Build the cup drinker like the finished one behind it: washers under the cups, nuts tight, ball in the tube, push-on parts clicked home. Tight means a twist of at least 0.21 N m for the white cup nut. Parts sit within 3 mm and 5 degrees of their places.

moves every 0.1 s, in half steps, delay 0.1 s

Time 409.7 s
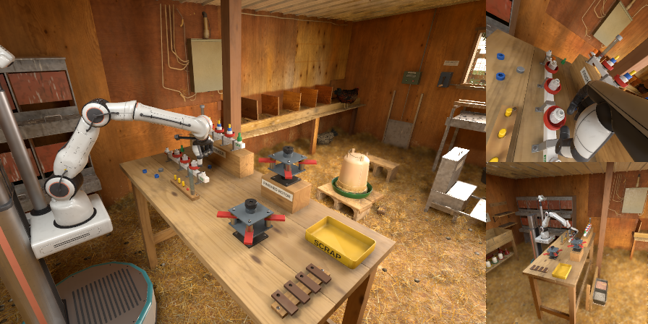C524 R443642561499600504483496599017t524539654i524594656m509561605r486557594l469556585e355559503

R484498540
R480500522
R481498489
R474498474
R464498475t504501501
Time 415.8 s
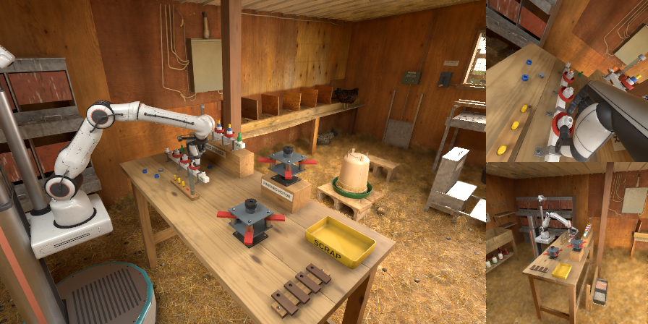C524 R435642561498600504455496589016t525540655i524594656m509561605r486557594l469556585e358561505

hold
R500500497t500499500i501495500
Rt500500499i500497499
R498500499500504500500t500507497i501492496m500500497r500500497l501500497
R498500499500510500500t501515494i502486493m500499495r500500496
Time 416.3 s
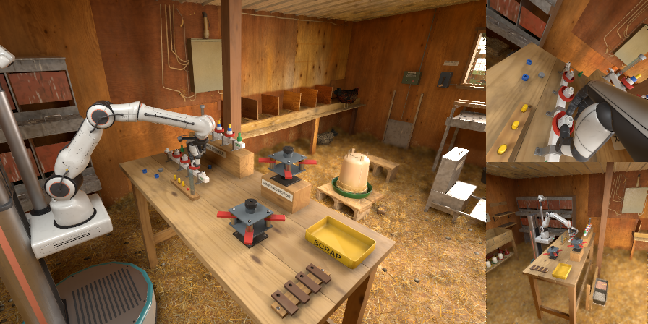C524 R436643561498600504456496590012t525542654i525589657m509561605r486557594l469556585e358561505

R498498499500524500500t502516494i503485493r500500496l501501496
R498498499500538500500t502517493i503484493m500500495r500500496l501501496
R500498497501548498500t503516494i502487494m500500495r500500496
R500498497501556498500t504517493i502485493m500500496r500501496l500501497
R500498497501556498500i502486494m500500496r500501496l500501497
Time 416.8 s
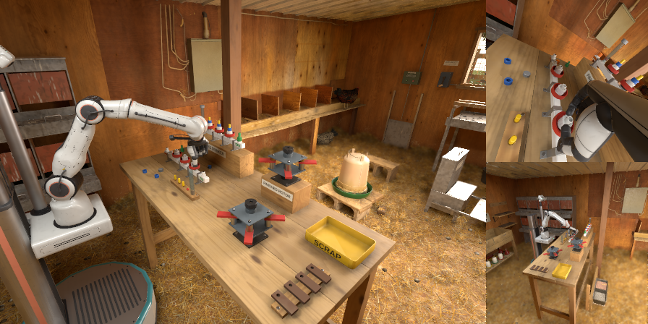C524 R436643560498600504482496598009t522543654i526587655m509561597r486557587l470557579e351556502

R500498497500556497500m500500496r500501496l500501497
R498500496500552497500m500500496r500501496l500501497
R498500496500544497500m500501497l500501497
R500500497501526498500t505517493m500502498r499501497
hold
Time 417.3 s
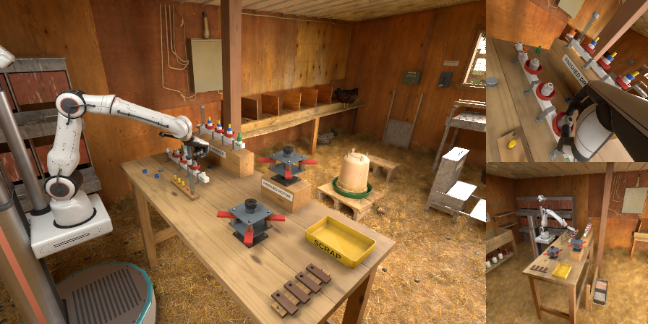C524 R436643560501600504532496595009t522544654i526587656m509562591r486559581l469559573e336549499

R500500497500502497500m500502498r499502499
hold
hold
R498500499500504500500
R498500499500510500500
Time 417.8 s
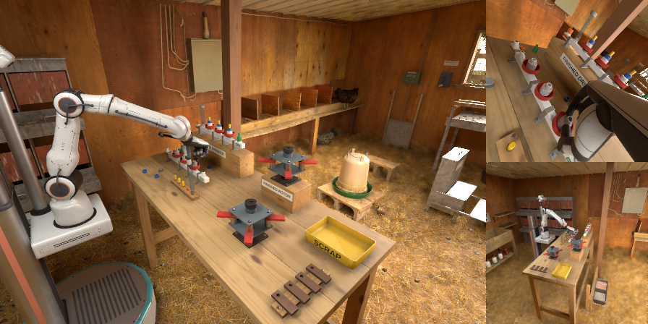C524 R436643560502600504533495594010t522544655i526587656m509564589r485560580l469559573e334548498

R498500499500524500500
R500500497500540500500
R500500497500548500500
R498500496498552499500t507517492r500501499l500500499
R498500496498548499500
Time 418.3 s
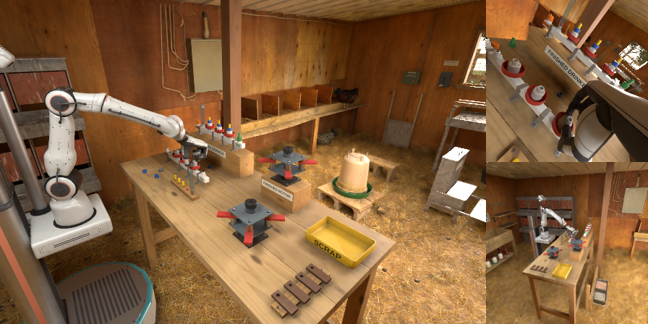C524 R436643560502600504557496582010t522544654i526587656m509564589r485560580l469559573e327546497

R500500497498544499500
R500502497498542499500
R498502499498538499500
R498502499498536499500
R498502499500532500500
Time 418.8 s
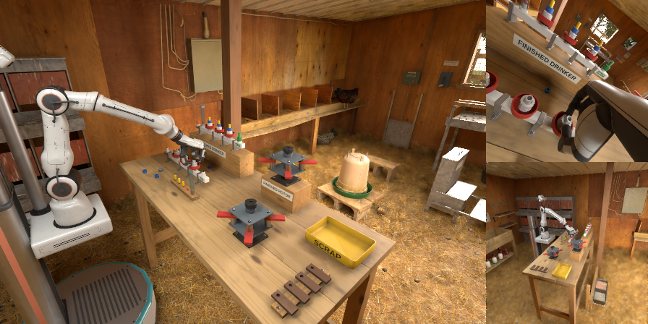C524 R436642559503600502586496551011t521544654i526587656m509564589r486561579l468559572e320545497

R497502500500518500500
R498502503498506499500
hold
hold
R497502505499514502500t509521490i503484492m500500501l501500501
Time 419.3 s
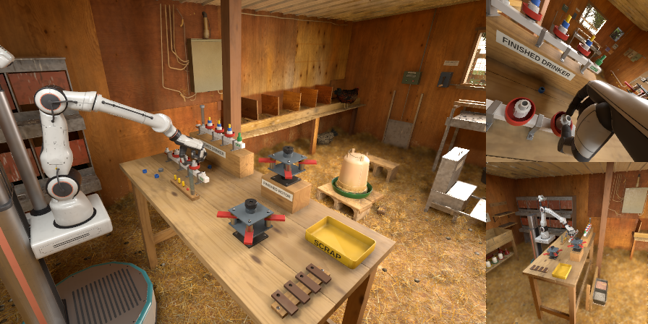C524 R437642559504600502591495541010t522544654i525586655m509564589r486561579l468559572e318545496

R497502505499528502500t510531484i505475486r500500501
R497502505500532500500t510533482i505473485
R497502505498534499500t512535481i506472484r500501500
R497504505497534500500
R499504504497532500500m500500499l500500499
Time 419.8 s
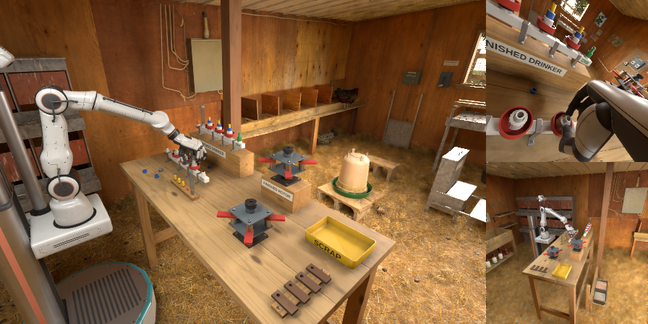C524 R436642559505600502598495518009t519544655i526586656m509564590r486561580l469559573e318545497

R499504504497520500500
R498504506
hold
hold
R498504506500516500500t515535480i506473485
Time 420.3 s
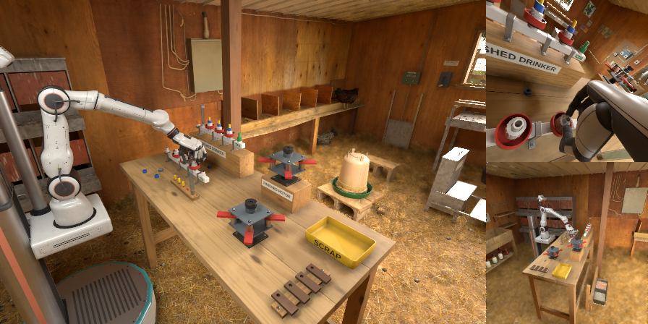C524 R436642558505600500600495507009t519544655i525585655m509564589r486562580l468559572e319545498

R498504506500530500500
R498504506500534500500
R498506506499536502500
R499506504497536500500
R500508507497532500500t509533481i506471482
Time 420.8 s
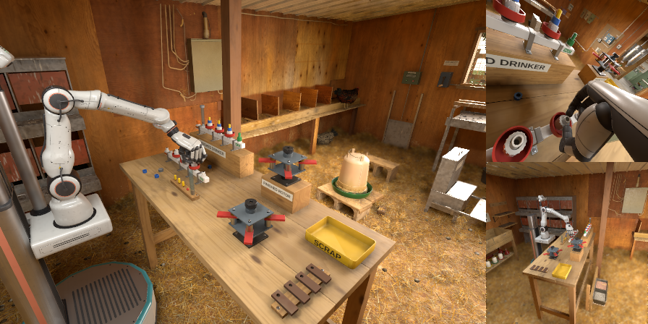C524 R436642558505600500598495481009t519544655i525585656m509564589r486562580l468559572e321545501

R500506510499520502500
R501506508
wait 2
Rt506518492i503485492
Rt501500500i500499500
Rt500499500i500501500
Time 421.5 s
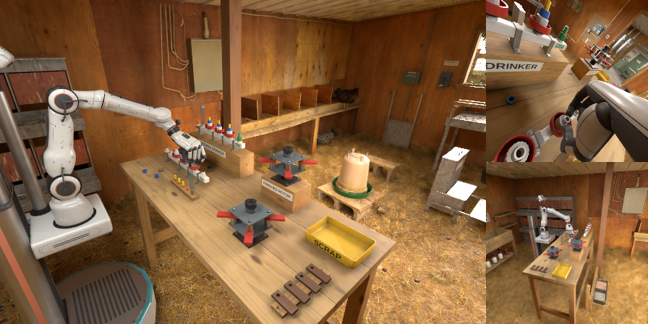C524 R436642558504600499595496469008t517545655i526585656m509564589r486562580l468559572e323546503

Rt500498500i499502500
Rt501498500i500502500
Rt501497500i500502500
Rt504495500i499507500m500498506r500497504l501498504
Rt507496500i499507501m500497510r500498504l501498505
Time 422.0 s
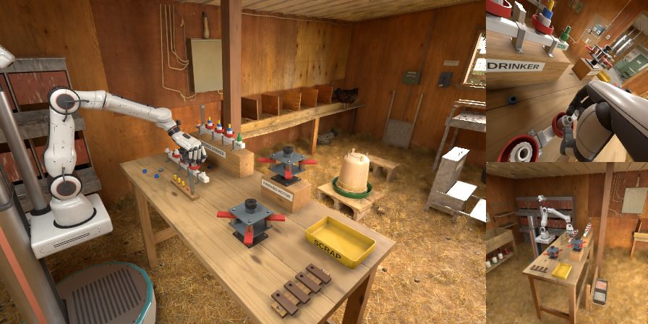C524 R436642559504600499595496470013t516541655i525588656m509564589r486562580l468559572e323546504

Rt506498500m500499512r500497509l501498508
Rt504501500i500501501m500500509r500499506l501499506
Ri500499500m500501506r500500503l500500504
Rt501502500m500500503r500500503l501500502
Rm500500502l501500502
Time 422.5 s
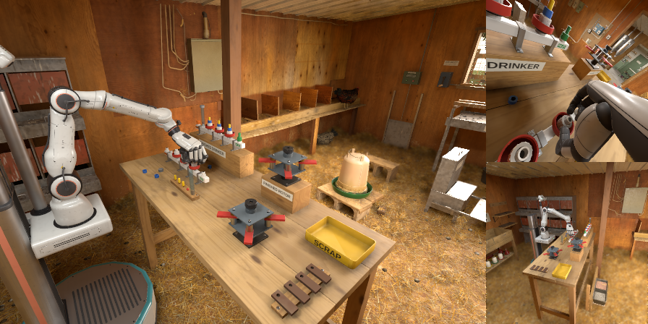C524 R436643559504600499595496470018t524539655i524594657m509562603r486558589l469556581e324546504

Rr500500503l501500502
Rr500499502l500500502
R500500500t500499500i500495500r500499502l500499502
R499500502
R499500502i501495500
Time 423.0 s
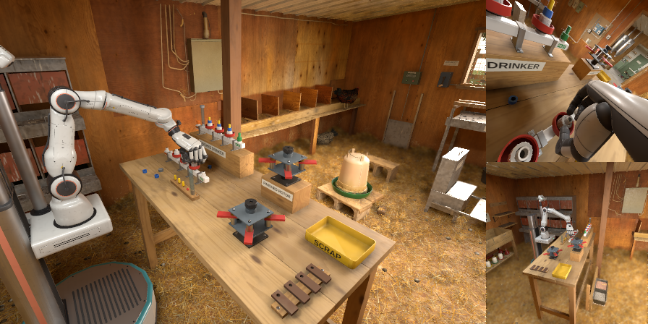C524 R436643559504600499595496470016t524539655i524591657m509562605r486557593l469555585e324546504

Ri501495500l501500500
R498498499500508500500i501495500
R498498499500522500500t500505498i500497498l501500499
R497500500500532500500t502515495i502488493m500500497r500500497l500501497
R497500500500534500500t503525489i504478486m500499495r500500496l501500496
